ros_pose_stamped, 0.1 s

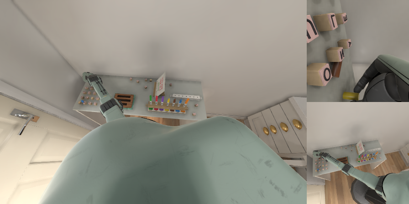R 934 75 33, 63 -40 -66, 61 79 10, 8, tips 19 37 149, 21 74 151, 8 53 90, -13 49 79. Base. Head -33 62. Camera 84 -35 775, 39 -25 -88, -54 -84 0
pose: {position: {x: 0.9340, y: 0.0750, z: 0.0333}, orientation: {x: 0.315, y: 0.856, z: -0.087, w: 0.401}}
gripper: {position: 0.0076}
thumb: {thumb_x: 0.0191, thumb_y: 0.0365, thumb_z: 0.1492}
index: {index_x: 0.0209, index_y: 0.0738, index_z: 0.1507}
middle: {middle_x: 0.0080, middle_y: 0.0526, middle_z: 0.0897}
ring: {ring_x: -0.0134, ring_y: 0.0486, ring_z: 0.0792}
base: {forward: 0.0000, left: 0.0000, turn_left: 0.000}
head: {pan: -0.576, tilt: 1.084}

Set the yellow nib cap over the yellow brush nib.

pose: {position: {x: 0.9332, y: 0.0755, z: 0.0316}, orientation: {x: 0.314, y: 0.856, z: -0.087, w: 0.401}}
gripper: {position: 0.0008}
thumb: {thumb_x: 0.0200, thumb_y: 0.0404, thumb_z: 0.1488}
index: {index_x: 0.0217, index_y: 0.0697, index_z: 0.1506}
middle: {middle_x: 0.0081, middle_y: 0.0522, middle_z: 0.0892}
ring: {ring_x: -0.0134, ring_y: 0.0485, ring_z: 0.0786}
